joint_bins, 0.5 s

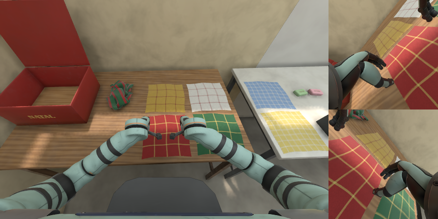R joints 22 26 -48 114 34 -103 89, 399 -95 891, 0 0 -100, 100 2 0, 40, tips 12 13 105, 18 66 105, 3 65 105. L joints 18 20 -43 114 30 -105 86, 395 81 892, 0 0 -100, -100 -2 0, 40, tips 13 -13 104, 18 -65 105, 3 -66 105. Torso joints 353. Base. Head 0 51. Camera 85 -6 1475, 60 0 -80, 0 -100 0

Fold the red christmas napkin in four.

128 129 128 129 128 129 128 127 128 128 128 128 128 128 128 128 128 128 127 128 127 128 127 128 126 128 128 128 128 128 128 128 128 128 128 135 112 135 128 128
